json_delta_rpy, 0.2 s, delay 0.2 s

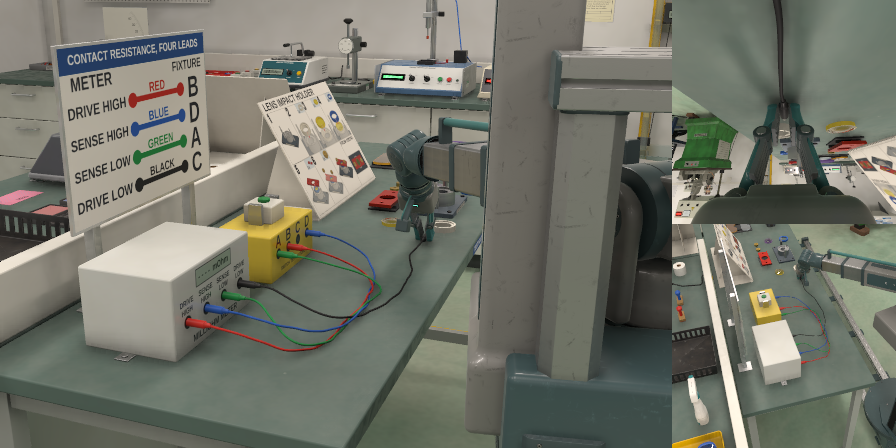R 689 320 20, 50 -11 -86, 21 98 0, 11. Base. Camera -887 225 530, 94 17 -30, 18 -98 0

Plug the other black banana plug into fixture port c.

{"arm": {"position": {"x": -13.5, "y": 12.1, "z": 30.7}, "rotation": {"roll": -0.1, "pitch": 0.1, "yaw": 11.0}, "grip": 0.00}}
